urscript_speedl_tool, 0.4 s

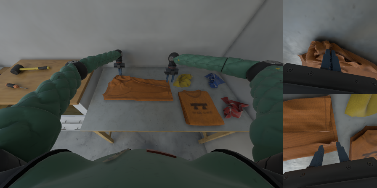R 265 643 631, -1 94 -34, 100 0 0, 36. L -235 713 807, -1 91 -41, 100 0 0, 4. Base. Head 0 53. Camera 1553, 0 80 60, 100 0 0

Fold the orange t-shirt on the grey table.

speedl(in_tool([-0.001, -0.001, -0.001, 0.00, 0.00, 0.00]), a=5) # right
rq_move(171) # right
speedl(in_tool([-0.086, -0.001, -0.086, 0.00, 0.33, 0.00]), a=5) # left
rq_move(243) # left
set_base([0.000, 0.000, 0.000])
set_head([0.00, 0.00])
